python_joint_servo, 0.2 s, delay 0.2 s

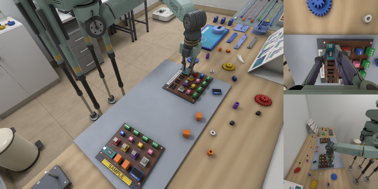R joints -71 106 97 105 76 80 -119, 693 160 42, 0 0 -100, 100 -5 0, 23. Torso joints 613. Base. Camera 931 -441 570, -47 47 -75, 78 61 -10
arm.servo_j([-1.238, 1.845, 1.690, 1.827, 1.331, 1.391, -2.074])
arm.gripper.move(0.023)
torso.move(0.613)
base.move(0.000, 0.000, 0.000)

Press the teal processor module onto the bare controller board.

arm.servo_j([-1.238, 1.844, 1.691, 1.827, 1.331, 1.390, -2.074])
arm.gripper.move(0.038)
